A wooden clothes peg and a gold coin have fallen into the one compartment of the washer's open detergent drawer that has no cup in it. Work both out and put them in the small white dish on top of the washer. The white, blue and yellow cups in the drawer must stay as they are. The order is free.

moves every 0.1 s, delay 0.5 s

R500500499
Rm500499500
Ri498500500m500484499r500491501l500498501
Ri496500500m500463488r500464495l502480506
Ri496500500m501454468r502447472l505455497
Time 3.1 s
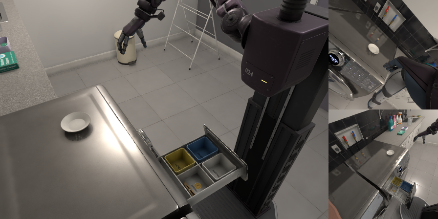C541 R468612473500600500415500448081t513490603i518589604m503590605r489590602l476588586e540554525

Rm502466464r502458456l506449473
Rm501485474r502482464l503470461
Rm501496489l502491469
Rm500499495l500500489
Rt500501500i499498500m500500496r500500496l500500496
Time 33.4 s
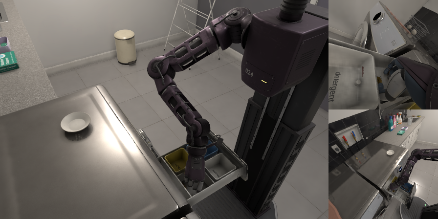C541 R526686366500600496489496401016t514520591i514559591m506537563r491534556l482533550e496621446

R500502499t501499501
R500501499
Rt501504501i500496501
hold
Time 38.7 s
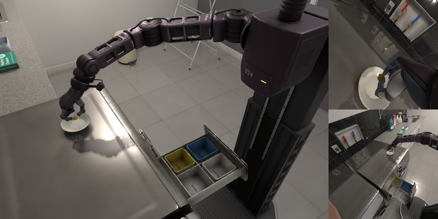C541 R416651413498600498426497433011t515523590i515555592m506538554r492536548l482535544e487594468

hold
R502498500
hold
hold
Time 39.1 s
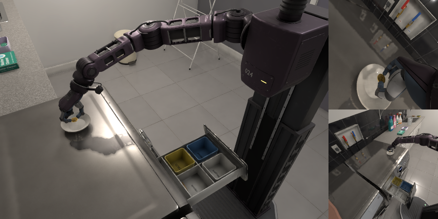C541 R415653414497600498425497434011t515523590i515555592m506538554r492536548l482535544e487596467

hold
R502505500
R501511500
R501515500
R501515500
R501513500
R501509499
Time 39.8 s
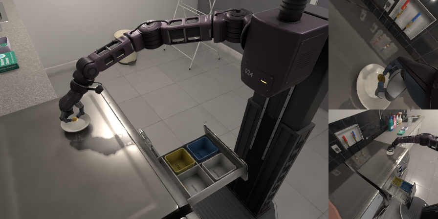C541 R415653414497600498425497434011t515523590i515555592m506538554r492536548l482535544e487595467

hold
hold
hold
Rt499502499i500496499
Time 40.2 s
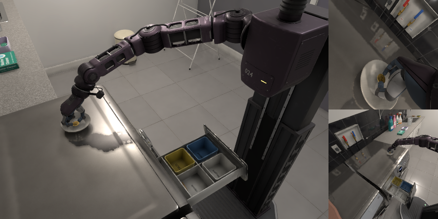C541 R415660414498600498425497434011t515523590i515555592m506538554r492536548l482535544e487599466

Rt500501500i500499500
Rt500499500i500501500
R502501500t500497501i500503500
Rt500497500
hold
R502500500
R502496500
R502490500t500497501
R502481500i500502500
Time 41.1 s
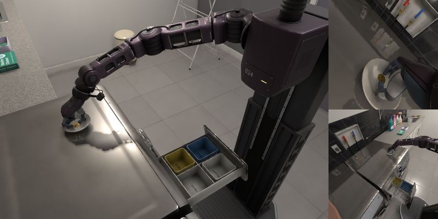C541 R415661414497600498425497434012t514522590i515556592m506538554r492536548l482535544e487600464

R502474500t500501500i500501500m500499504r500500502l501498502e497484507
R502473499t500501500m500500505r500500503l500499502e498484506
R501478500m500500505r500499503e498488504
R501487500m500499504l500500501
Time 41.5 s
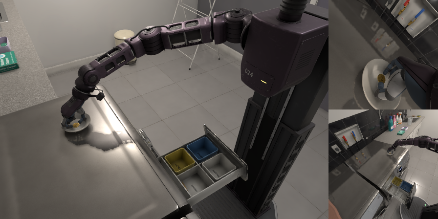C541 R415660414498600498425497434015t514521590i515557592m506538554r492536548l482535544e487600465

Rm500499503r500500502l500500501
R502498499r500500502l500500501
Rl500500501
Rr500500502l500500501
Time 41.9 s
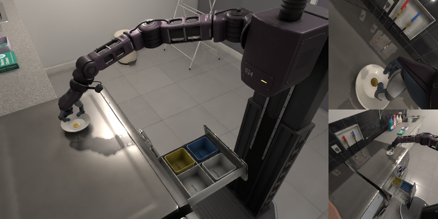C541 R415651414497600498425497434015t514521591i515558592m506537558r492535551l482534546e487594467

Rt500500501i499501502
Rt500495506i498507508
Rt500484513i498518513m500500501l501500501
Rt501476512i499524510r500499501
Rt500475505i500519503l500500501
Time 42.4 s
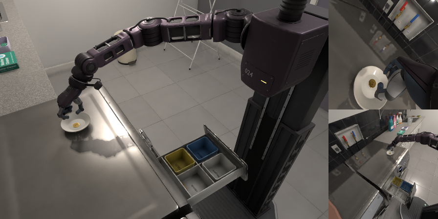C541 R415649414497600498425497434014t514521591i515558592m506536562r492535554l481534547e487593468

Rt498484500i501511499l500500501
hold
hold
hold
R502499499500499500500t500501500i500499500l500499501
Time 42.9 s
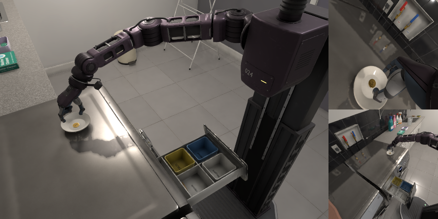C541 R415649414497600498425497434039t515505603i512578605m506536562r492534555l482533548e487593468

R508499497500497501500t500504501i500495501
R515499493501495502500t500509501i500495501
R526498489501492503500t500508501i500498500
R536498484502488505500t500506500i500501499
R545499480503485506500t500505500i500502499
